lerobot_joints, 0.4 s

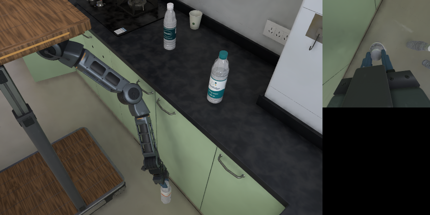R joints 39 51 125 51 135 38 97, 513 -496 280, 21 -22 -95, -75 -66 -1, 30. Torso joints 155. Camera 100 -1005 1643, 41 53 -74, 79 -62 -1
{"j1.pos": 39.4, "j2.pos": 51.3, "j3.pos": 124.5, "j4.pos": 51.4, "j5.pos": 134.8, "j6.pos": 37.8, "j7.pos": 97.3, "grip.pos": 32, "t1.pos": 154.8}

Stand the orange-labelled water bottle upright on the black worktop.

{"j1.pos": 46.8, "j2.pos": 56.9, "j3.pos": 119.1, "j4.pos": 53.1, "j5.pos": 128.0, "j6.pos": 44.6, "j7.pos": 98.8, "grip.pos": 21, "t1.pos": 154.8}
